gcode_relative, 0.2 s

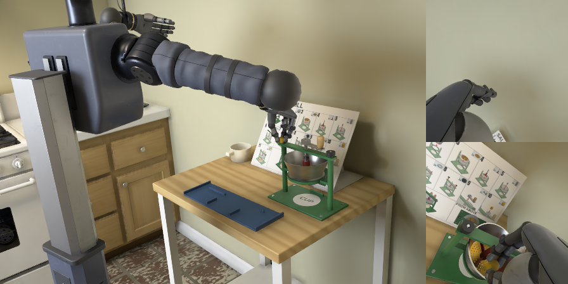R 466 -359 243, 0 0 -100, 89 -46 -1, 7, tips 16 34 124, 24 57 125, 6 56 126, -10 43 56, -22 42 51. L 516 115 610, 59 -79 -19, -77 -62 16, 96, tips 15 12 123, 21 -106 124, 4 -106 125, -13 -107 122, -28 -104 102. Base. Camera -670 -989 693, 74 59 -33, 60 -80 -8

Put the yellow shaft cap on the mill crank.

T1 G91 G1 X17.5 Y-18.7 Z17.7 A0.2 B0.0 C-8.1 S0.0
